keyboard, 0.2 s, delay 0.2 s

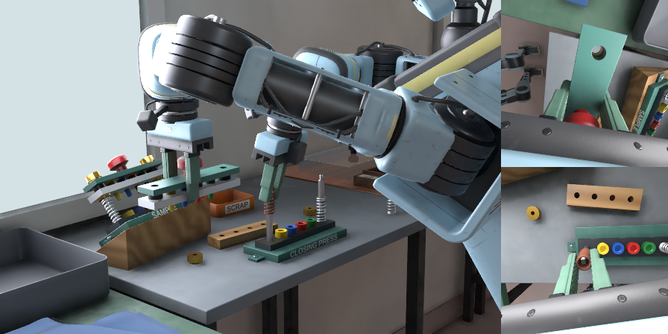R 27 398 1461, -22 97 12, 53 2 85, 18. L -120 348 1309, 1 100 1, -73 1 68, 40. Base. Camera 518, 0 23 97, 100 2 0

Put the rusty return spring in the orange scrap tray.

R> a5 r26 w17 x18 L> x10
